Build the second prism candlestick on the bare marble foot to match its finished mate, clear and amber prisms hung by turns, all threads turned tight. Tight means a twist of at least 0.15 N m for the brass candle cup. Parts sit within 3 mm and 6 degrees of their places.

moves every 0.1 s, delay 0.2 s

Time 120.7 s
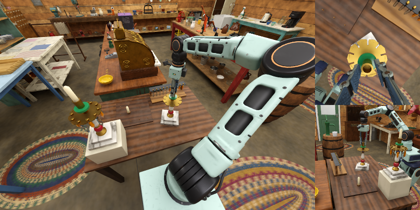C548 R526613380500600500524500597038e579536311

R500501499499441500500
R500500500499442500500e510523511
R499500501500442501500
R500501500500441501500e508523510
R500500499500442500500
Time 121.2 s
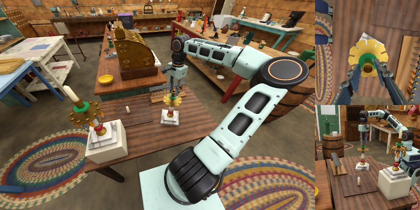C548 R526613380500600499423501563038e585549316

R500500500500442500500e504521509
R500500500500441500500
R500501500500445500482e503519508
R500500500500466500500
R500500500500489500500
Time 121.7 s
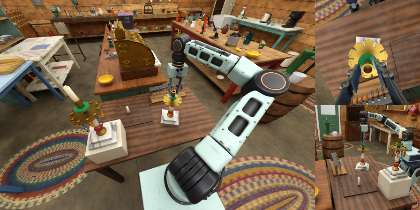C548 R526612380500600499409500458038e588560321

R500500500
hold
hold
R501500500500504500491
R501500500500525500500
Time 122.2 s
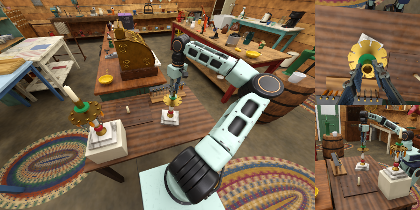C548 R526613380500600499419500442027e588561322

R500500500500547500500e498486494
R500500500500557499500
R501500500500559499500e495480492
R501500500500559499500
R501500500500559499500e493478491
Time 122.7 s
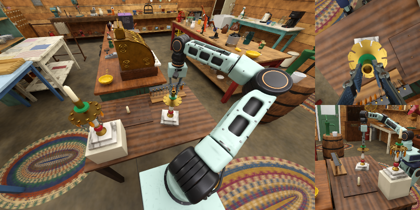C548 R526613380500600499402500519027e586553318

R501500500500559499500
R501500500499558499500e490478492
R501500500499558499500
R501500500499559499500e487476491
R501500500499559499500
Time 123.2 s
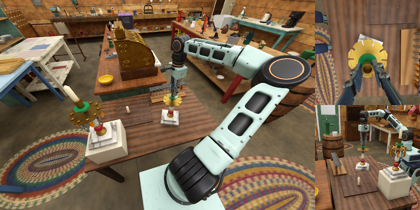C548 R526613380499600500475500597027e582541313

R501500500499559499500e483477492
R501500500499558499500
R501500499499558499500e481478492
R501500499499559499500
R500500499499559499500e478480492
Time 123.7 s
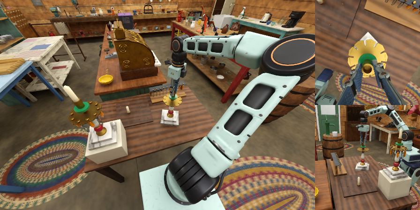C548 R526613380500600500576500565027e573529308

R500500499500559499500
R500501499500558499500e477483492
R500501499500558499500
R500501499500558499500e477486495
R500501499500558499500
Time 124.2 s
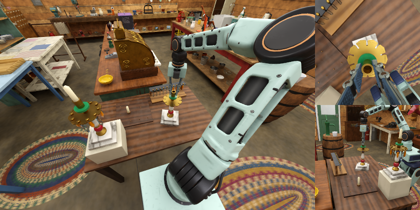C548 R526613381500600500591500459027e560518304

R499501499499559499500e478489497
R499501499499559499500
R499501499499558499500e481493498
R499501499499559499500
R499501500499558499500e485495500
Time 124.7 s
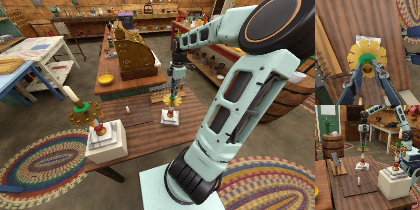C548 R526613380500600500492500400027e549512301

R499501500499558499500
R499501500499554499500
R499501500499533500500
R499501500500512500500
hold
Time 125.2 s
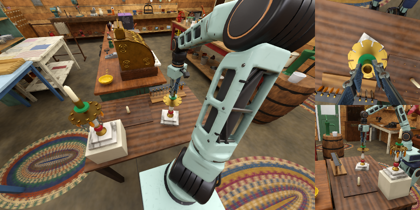C548 R526613380500600499420500440027e541510301

hold
R499501500500499500511
hold
hold
hold
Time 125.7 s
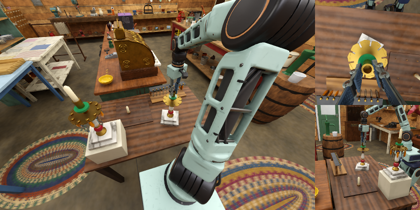C548 R526613380500600499419500442034e541510301

R501499500500496500500e505502501
R501499500500476500500e509503501
R501500501500455501500
R500501500500446501500
R500500500500444500500e515505502
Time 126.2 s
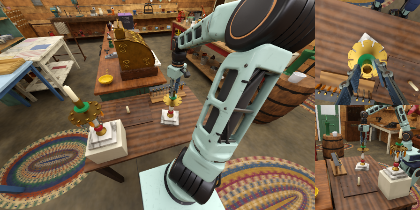C548 R526613380500600499454499411038e544511301

R500500500500444500500
R500500500500444501500e518507503
R500500500500444501500
R500500500500445500500e520510504
R500500500500445500500
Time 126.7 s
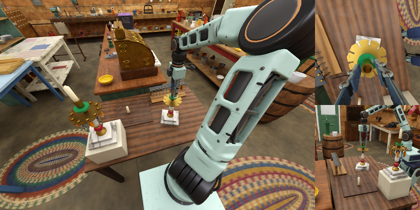C548 R526613380500600500556500417038e553514302

R500500500500444501500
R500500500499444501500e522514507
R500500500500445500500
R501501501500445500500e523518508
R500501500500444500500
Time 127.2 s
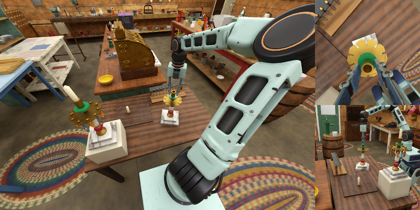C548 R526613380500600500600500498038e564521305

R500500500500444500500e522520509
R500500499500444500500
R500500500499445500500
R500501500499445500500e516523510
R499501500500444501500
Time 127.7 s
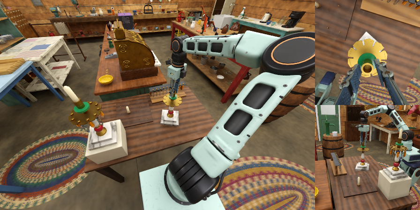C548 R526613380500600499550500587038e575532309

R500500500500445501500e515523509
R500500500500444500500
R500501500500447500482e510521509
R500500500500468500500
R500500500500489500500
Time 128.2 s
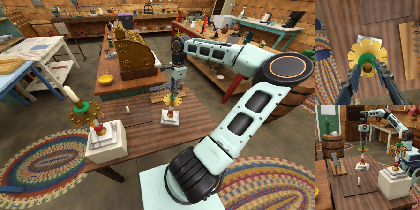C548 R526613380500600499449501586035e583544314

hold
R500500500500505500500
R500500500500524500491
R500500500500544499500e492483493
R500500500500554499500
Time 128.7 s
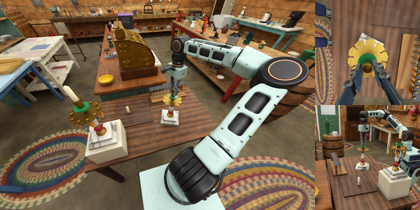C548 R526613380500600500463500593027e583543314

R500500500500555499500e487478492
R500500500499556500500
R500500500499556500500
R500500500500555499500e482480492
R500500500500554499500
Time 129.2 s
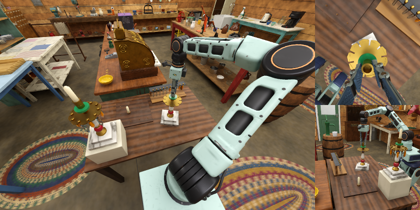C548 R526614380500600500555500584027e575531309

R500500500500555500500
R500500500500555500500e480482493
R500500500500555499500
R500500500499555499500e479485495
R500500500500555499500
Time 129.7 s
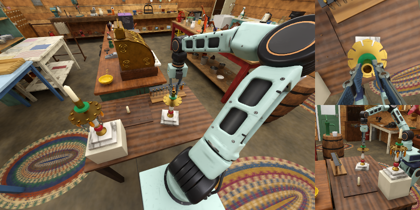C548 R526613380500600500600500493027e564521305

R500500500500552499500e480488495
R500500500500532499500
hold
hold
hold
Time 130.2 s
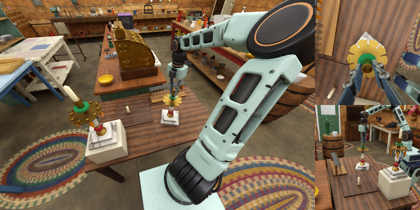C548 R526613380500600500572500431027e557516303

R500500500500515499500
R500500500500529499500
R500500500500534499500e489495499
R500500500499534500500
R500500500499534500500
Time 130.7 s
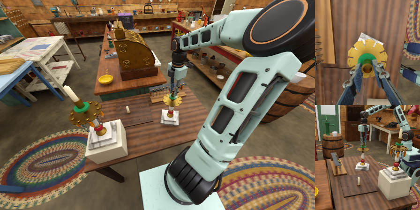C548 R526613380500600500538500408027e553514302

R500500500500535499500
R500500500500535499500
R501500500500532499500e493498499
R501500500500520500500
hold
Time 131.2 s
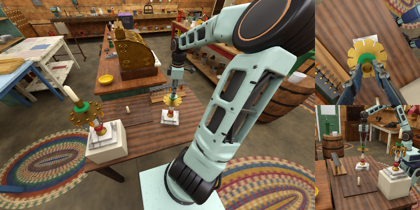C548 R526613380500600499482500402028e547512302

hold
R500500500500514500500
R500500500500528499500
R499500500500533499500
R500500500500532500500
